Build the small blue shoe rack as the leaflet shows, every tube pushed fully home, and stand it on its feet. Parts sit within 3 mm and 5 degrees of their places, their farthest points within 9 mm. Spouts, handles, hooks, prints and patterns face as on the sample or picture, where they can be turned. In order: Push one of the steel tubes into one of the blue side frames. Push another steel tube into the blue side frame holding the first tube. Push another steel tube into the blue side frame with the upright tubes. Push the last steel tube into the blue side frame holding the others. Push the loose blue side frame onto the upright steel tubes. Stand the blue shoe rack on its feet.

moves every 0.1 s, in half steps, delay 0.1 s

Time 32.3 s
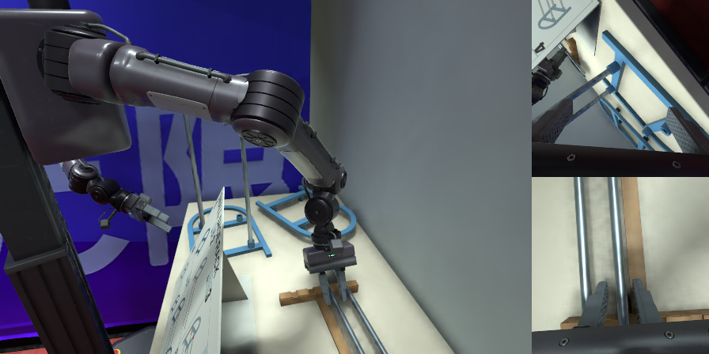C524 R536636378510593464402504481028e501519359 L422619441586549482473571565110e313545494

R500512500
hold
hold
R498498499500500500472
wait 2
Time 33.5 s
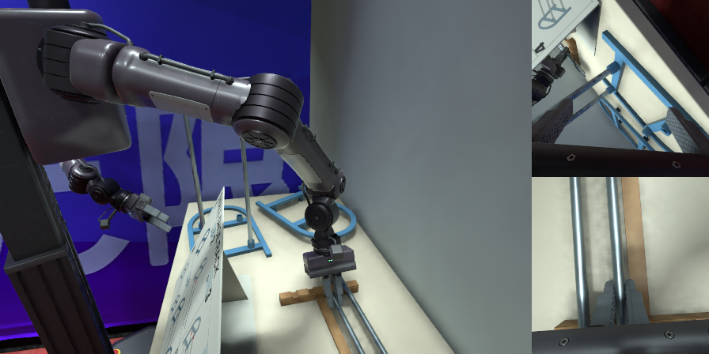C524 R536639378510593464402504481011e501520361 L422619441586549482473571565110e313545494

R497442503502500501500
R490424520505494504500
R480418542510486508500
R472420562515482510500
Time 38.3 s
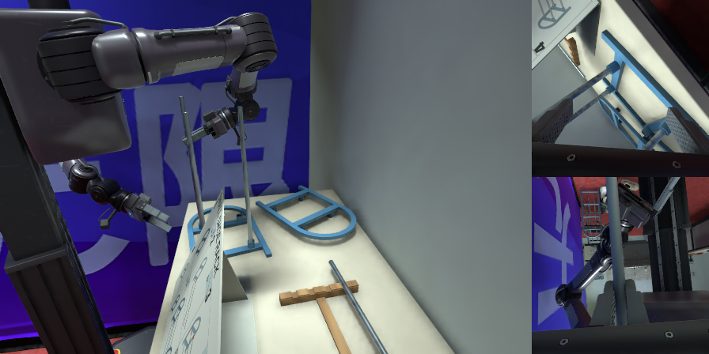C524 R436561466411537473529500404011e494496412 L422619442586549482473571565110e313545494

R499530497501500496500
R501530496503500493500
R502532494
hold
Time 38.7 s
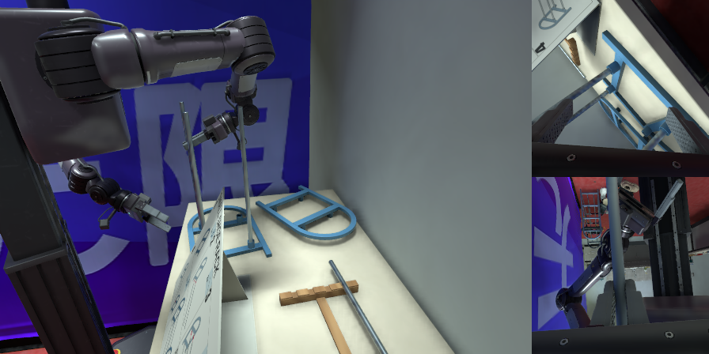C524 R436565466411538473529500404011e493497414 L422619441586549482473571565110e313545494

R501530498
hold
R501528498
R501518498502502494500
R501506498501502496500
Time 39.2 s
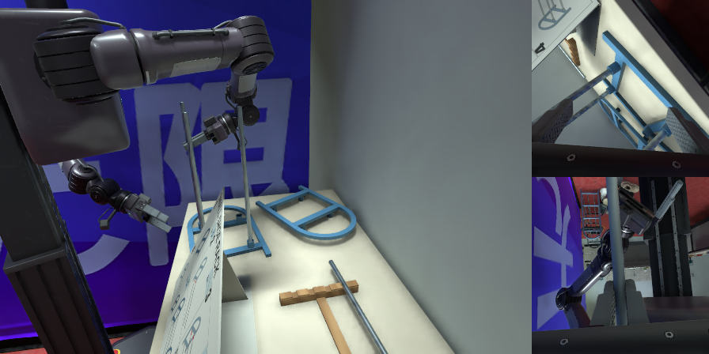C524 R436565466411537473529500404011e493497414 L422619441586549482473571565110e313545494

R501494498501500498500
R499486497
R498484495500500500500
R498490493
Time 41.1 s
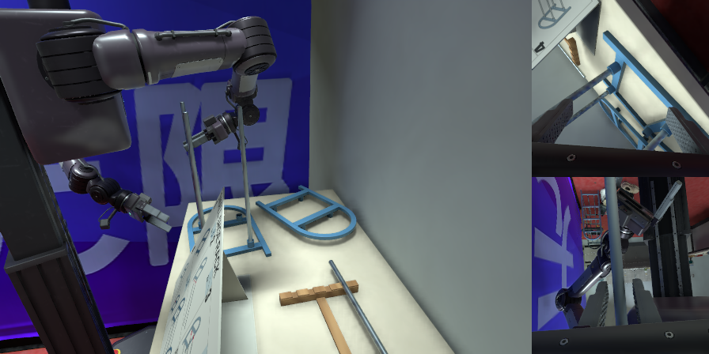C524 R436565466411538473529500404028e494497413 L422619442586549482473571565110e313545494

R500500494
hold
hold
hold
R526494505
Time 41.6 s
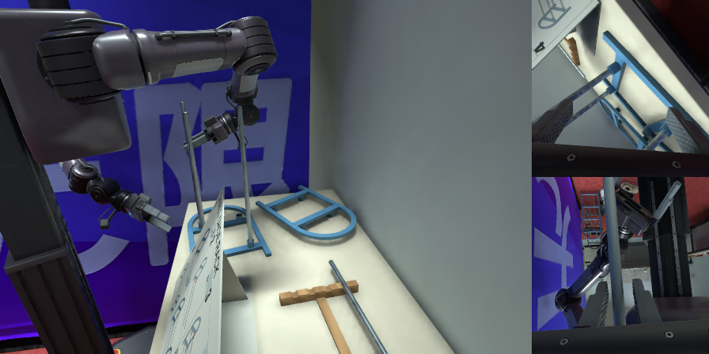C524 R437565466411538473529500404028e494497413 L422619442586549482473571565110e313545494

R553490513500502500500
R572498514498512493500
R580512509496522488500
R579522500496528483500
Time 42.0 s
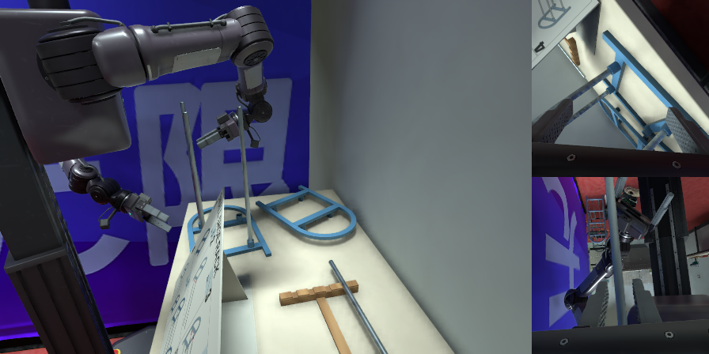C524 R449564469411541478523498403028e492493415 L422619442586549482473571565110e313545494

R570528494496530482500
R562530494494532481500
R558532494494532481500
R557534490495530479500
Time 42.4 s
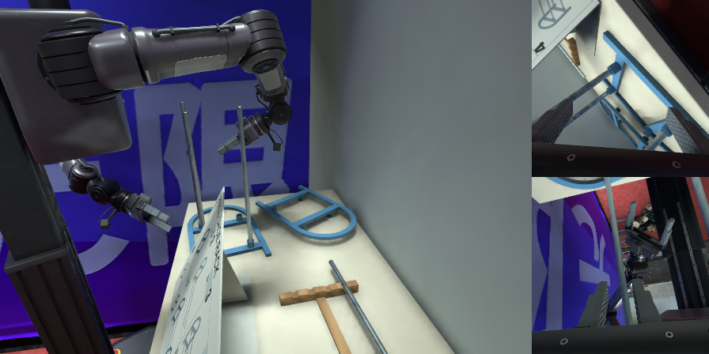C524 R464571469415552497499492400028e498495405 L422619442586549482473571565110e313545494

R559534484495530479500
R559534475493530478500
R558536466491530478500
R557538457489528477500
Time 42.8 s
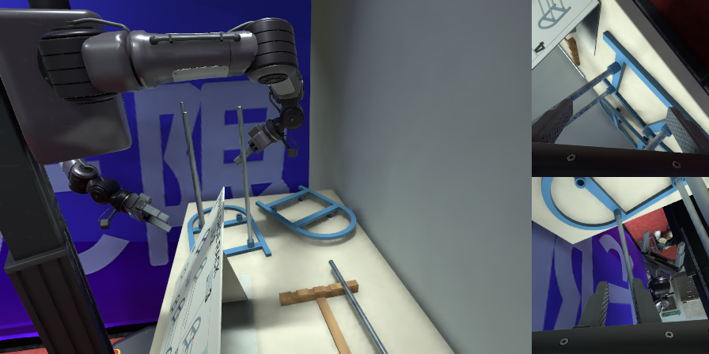C524 R478579465425565512475489404028e503500391 L422619442586549482473571565110e313545494

R556540448489526477500
R554542441488526476500
R554542435488526476500
R553542428486524475500
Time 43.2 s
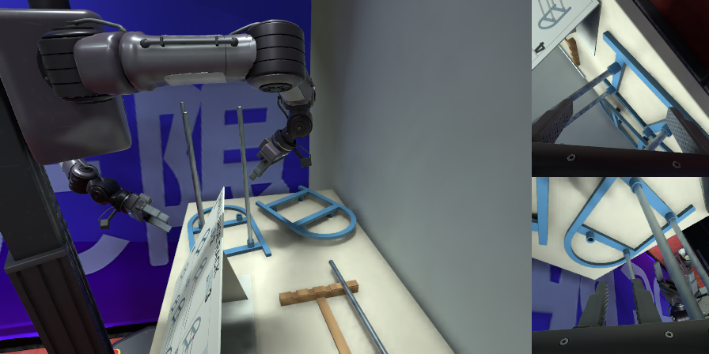C524 R491588453442579520453488412028e505501376 L422619442586549482473571565110e313545494

R551542421483522477500
R549542416483522477500e493492446
R548542411482522474500
R551540410482522474500
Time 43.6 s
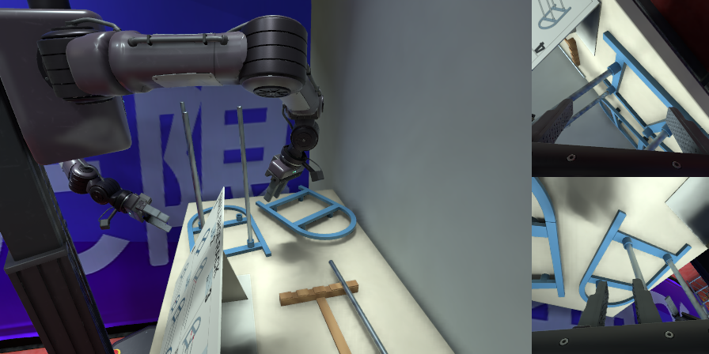C524 R502598435461590518436488424028e504501362 L422619441586549482473571565110e313545494

R549540409481522476500
R549538414479522477500
R551536416479522477500
R551534421479522477500
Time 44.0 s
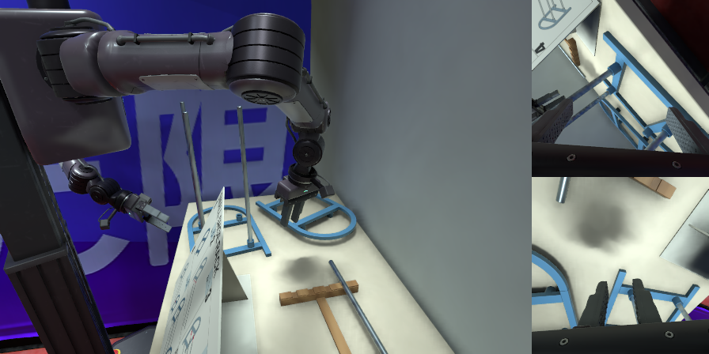C524 R514607416480598509422490438028e501502351 L422619441586549482473571565110e313545494

R552530425478522479500e498502493
R553526428477522481500e502498505
R555520433477524481500
R553518439477524481500
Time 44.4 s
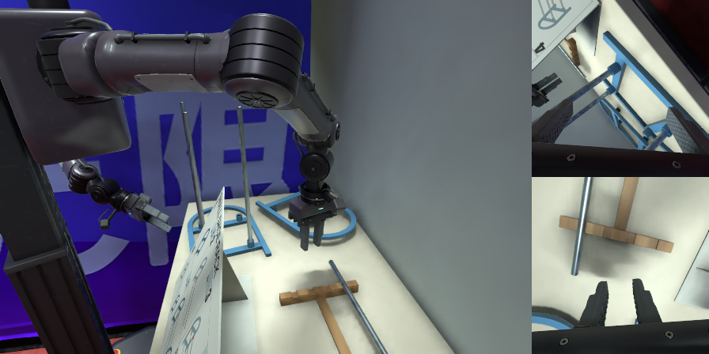C524 R526613399496600495412494453028e500502349 L422619441586549482473571565110e313545494

R552516442475522482500
R552514447474522484500e507522528
R553516449476524485500
R548526452478522485500
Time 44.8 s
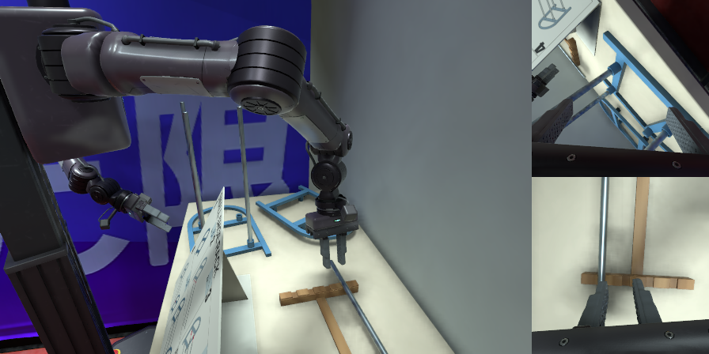C524 R538617387506597476404499471028e502505353 L422619441586549482473571565110e313544494

R541534458480518486500
R524542475488512491500
R507544492
R500528500499500497500
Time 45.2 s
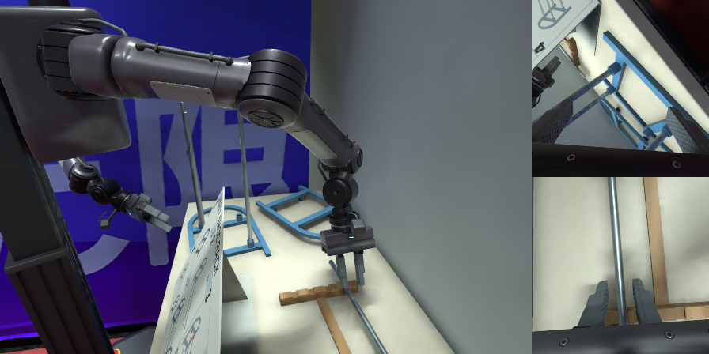C524 R546626379509593464402503482028e503512362 L422619441586549482473571565110e313544493

hold
hold
hold
hold
hold
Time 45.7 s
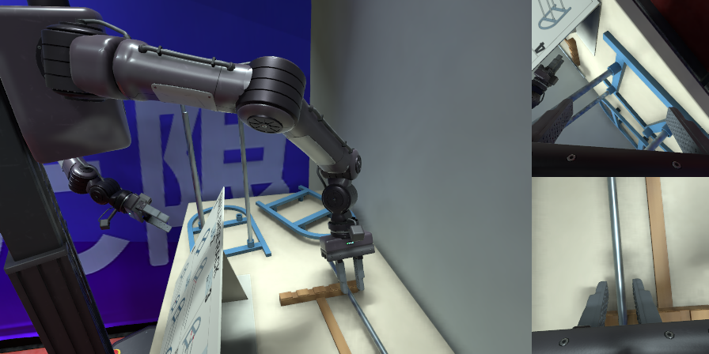C524 R546628380510593464402504482028e503514364 L422619441586549482473571565110e313544493

R497498501
R497496503
hold
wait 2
R499514502
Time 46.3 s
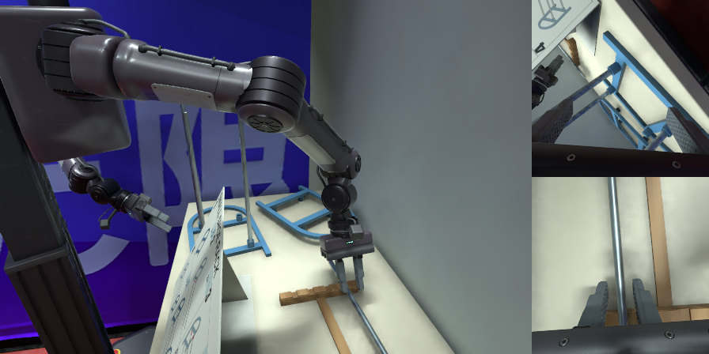C524 R546628380510593464402504482028e503514364 L422619441586549482473571565110e313544493

R500528504
R500534504
R499532502
R498528499
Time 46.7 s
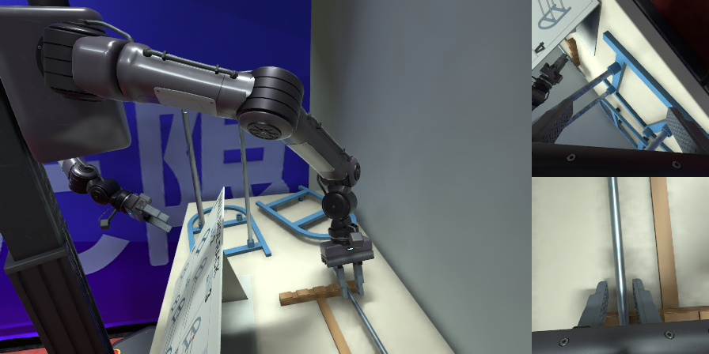C524 R546634381510593464402504482028e502518367 L422619441586549482473571565110e313544493

R498522499
R500512500
R498504499
hold
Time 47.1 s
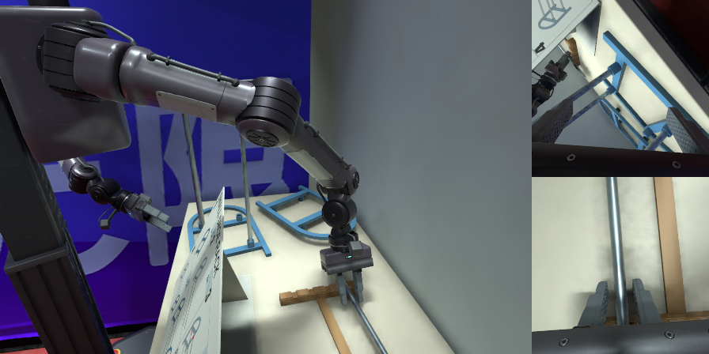C524 R547639381510593464402504482028e501522370 L422619441586549482473571565110e313544493

R497498501500500500472
hold
hold
hold
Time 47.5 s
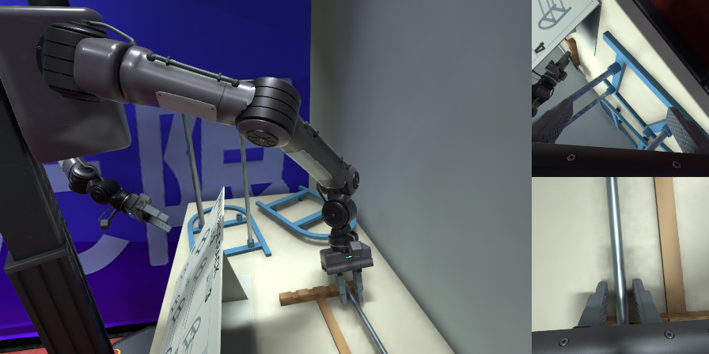C524 R547639381510593464402504482028e501522370 L422619441586549482473571565110e313544493

hold
hold
hold
R498498499
hold
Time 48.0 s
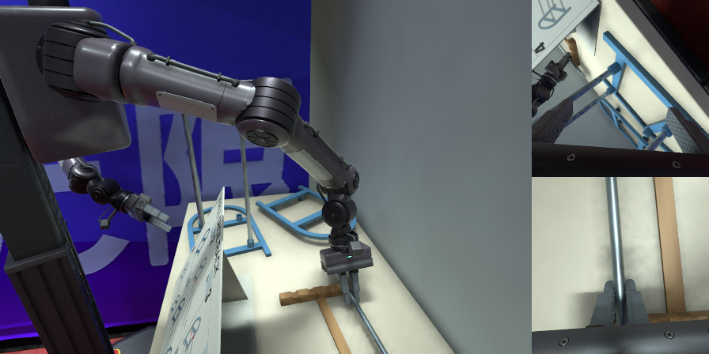C524 R547639381510593464402504482011e501522370 L422619441586549482473571565110e313544493

hold
R498470499
R497440503502498501500
R487422523510492502500
R477416545516484502500
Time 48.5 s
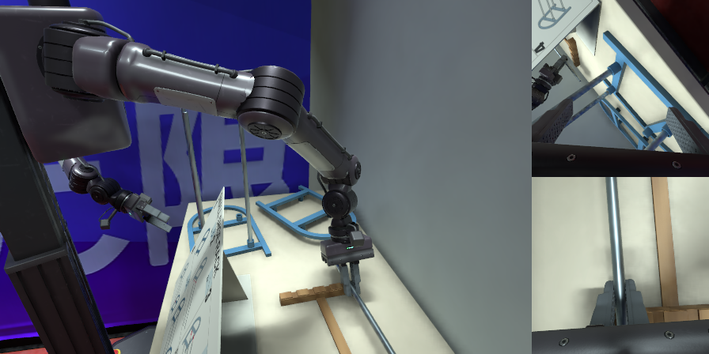C524 R546631382511593466402504480011e502518366 L422619441586549482473571565110e313544493

R471418560521478501500
R466428568525474503500
R462432571526472505500
R462434571526474505500
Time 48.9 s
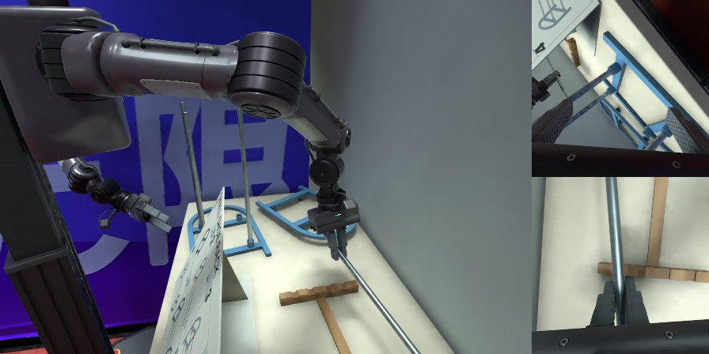C524 R540614395514598484407507464011e501507353 L422619441586549482473571565110e313544493

R459436574525476507500
R453434579526476512500e497476484
R449434579524476515500e498476493
R447434578524476515500e498480499
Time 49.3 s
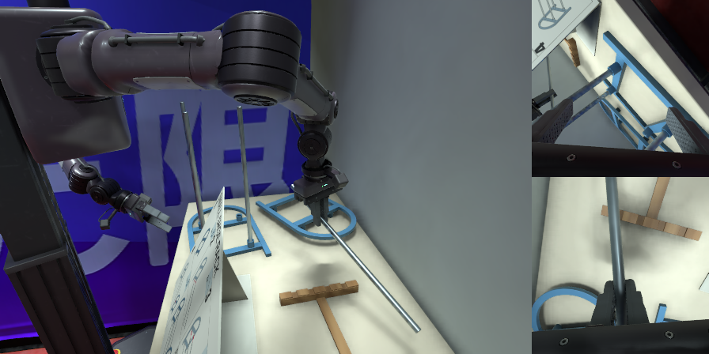C524 R531600412507600506415509449011e499501346 L422619441586549482473571565110e313544494

R446434580523478517500e502486507
R445436578523478519500
R445438578522478521500
R444438580522478521500
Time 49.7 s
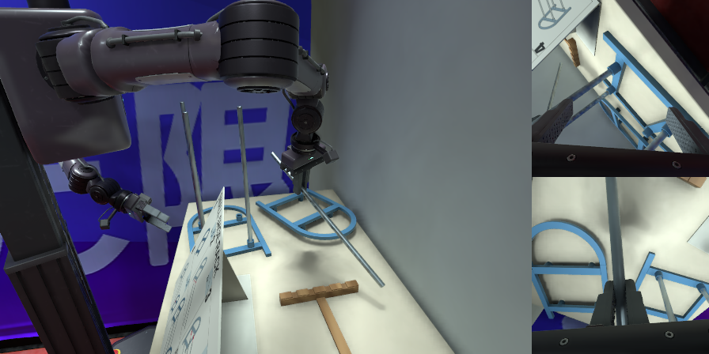C524 R519585429491597523423508436011e499498346 L422619441586549482473571565110e313544494

R444438580522478521500
R446440576519478522500
R447442574519478524500e512488541
R445444571519478524500
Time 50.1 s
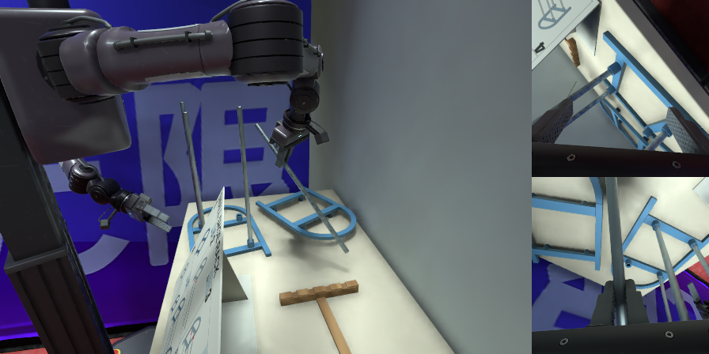C524 R507572447470589535434507425011e502497353 L422619441586549482473571565110e313545494

R447444568519480524500
R446448565519480524500
R443452560516478525500
R444454554514478526500
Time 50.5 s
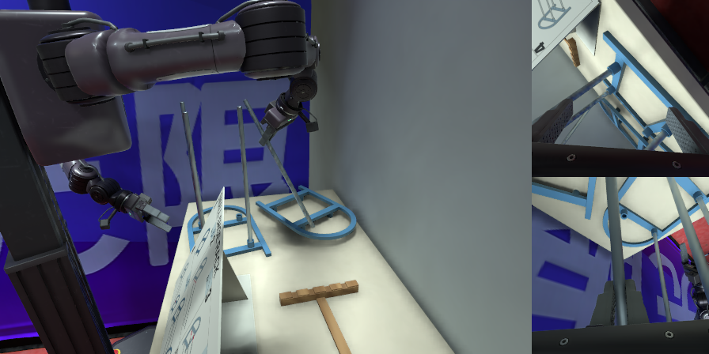C524 R496561462448576540446507416011e504496362 L422619442586549482473571565110e313545494

R442458547514478526500
R440464541511478528500
R439470532508478529500
R436474527506478530500
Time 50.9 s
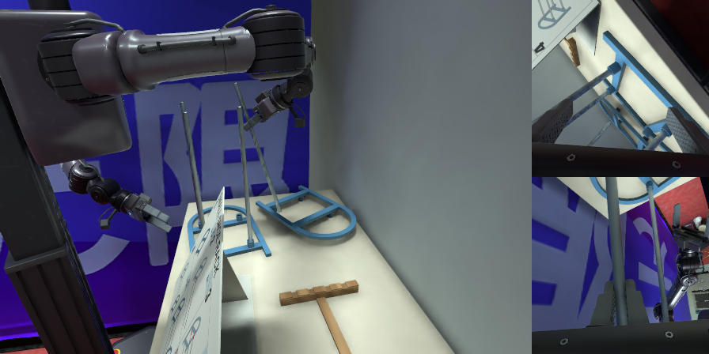C524 R483552472427559535460504409011e505497374 L422619442586549482473571565110e313545494

R438480524504478529500
R440488522503478527500
R456508515503484520500
R471528508502492511500
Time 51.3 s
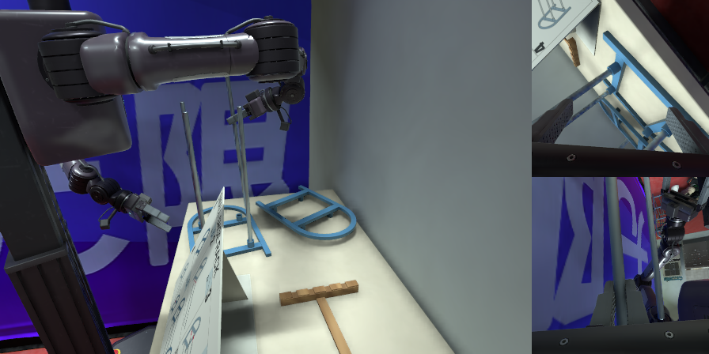C524 R470549478412541523475500403011e504500387 L422619442586549482473571565110e313545494

R487536501502496505500
R497536497
R499522497
hold
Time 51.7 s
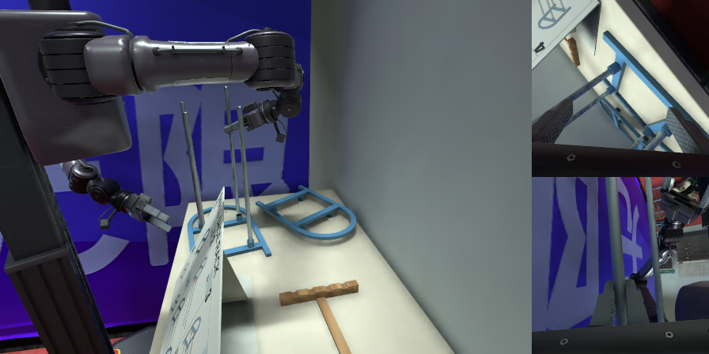C524 R468557479409537520478500402011e502504392 L422619442586549482473571565110e313545494

hold
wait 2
R500498496
hold
R500500496
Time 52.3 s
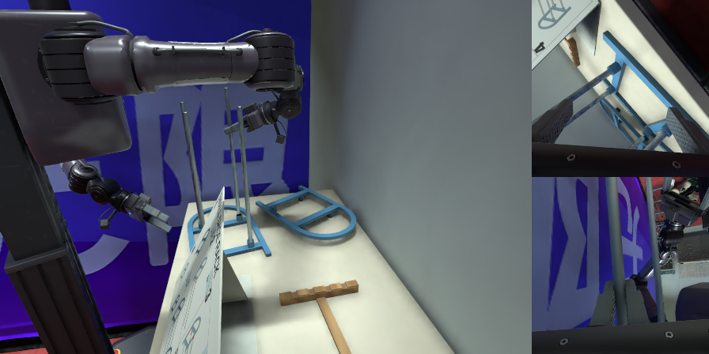C524 R468557479410538521478500402011e502504392 L422619442586549482473571565110e313545494

hold
hold
hold
R498506499
R500514500
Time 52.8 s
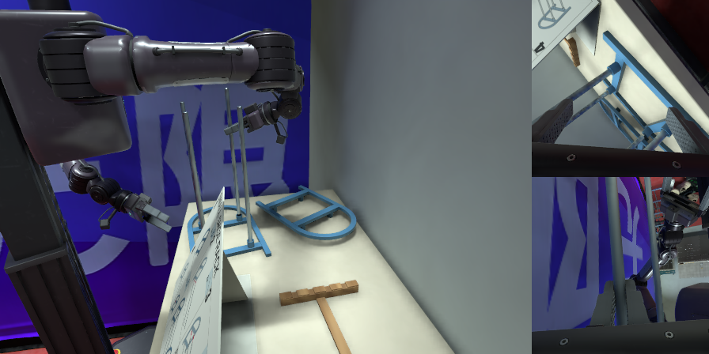C524 R468557478410538521478500403011e502504392 L422619442586549482473571565110e313545494

R498518499499500502500
R499520497
R499526497
R499528497499500497500
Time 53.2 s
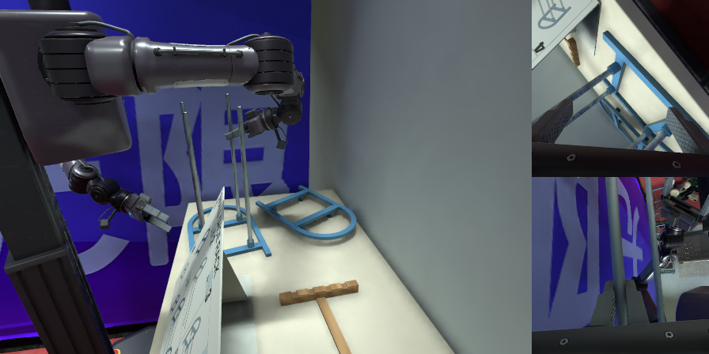C524 R468562479409537521478500403011e502505394 L422619442586549482473571565110e313545494

R497528497500500496500
R499530497498502493500
R501532496
R503532497
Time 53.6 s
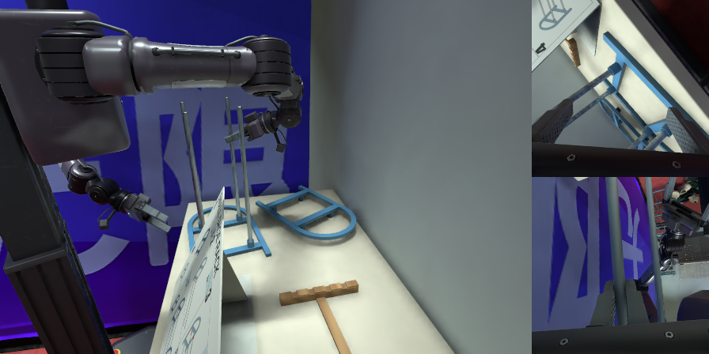C524 R468564479410538521478500403011e502506395 L421619441586548482473571565110e313545494

R503532497498500495500
hold
hold
R499518497
R499506497499500497500
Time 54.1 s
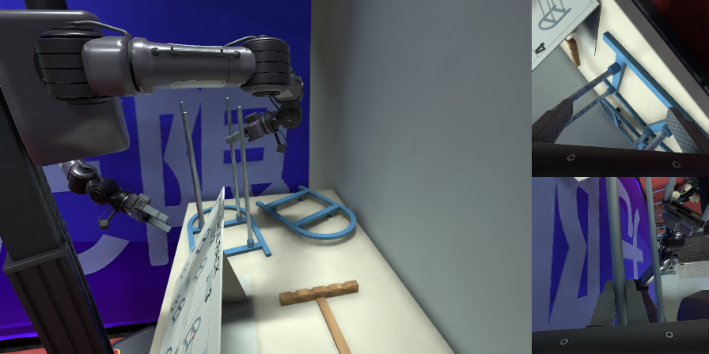C524 R468564479410537521478500403011e501507395 L422619441586549482473571565110e313545494

R501494498498500499500
R499484497500500500500
R497482497
hold
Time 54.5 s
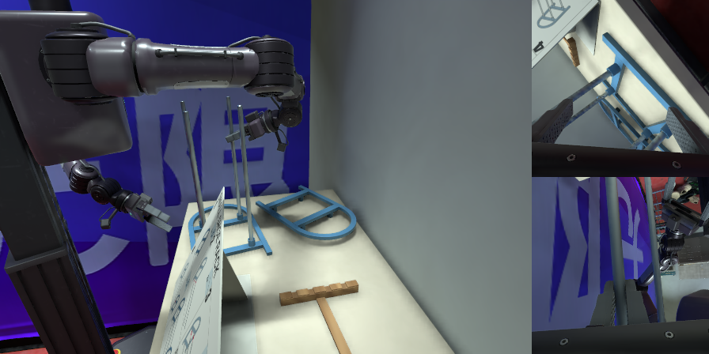C524 R468563479410538521478501403011e502506394 L422619442585549482473571565110e313545494

hold
hold
hold
R499506497
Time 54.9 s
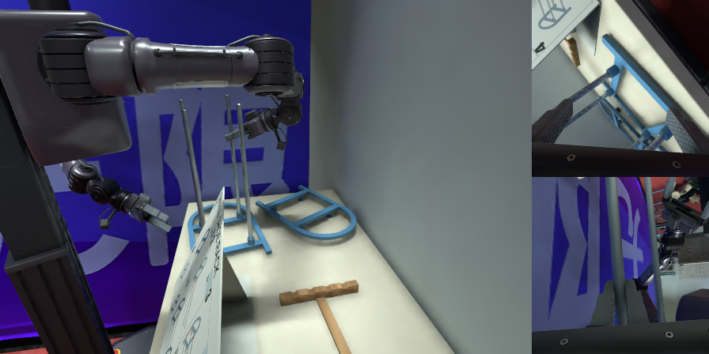C524 R468562479410538521478501403011e502506393 L422619442586549482473571565110e313545494

R499512497497500501517
R497508497
hold
hold
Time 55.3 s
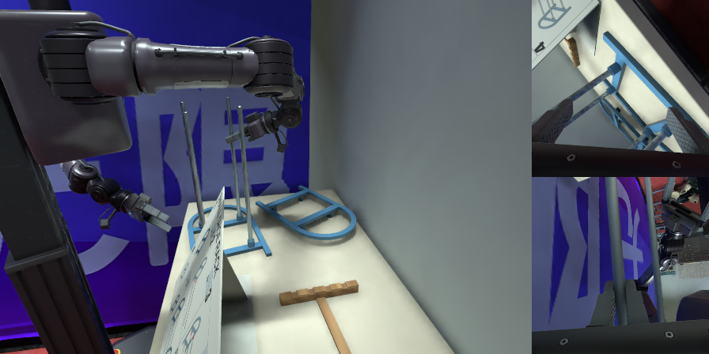C524 R468564479410538521478500402017e502507394 L422619442586549482473571565110e313545494

hold
hold
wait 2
R524494492500500500516
R552490487500502500500
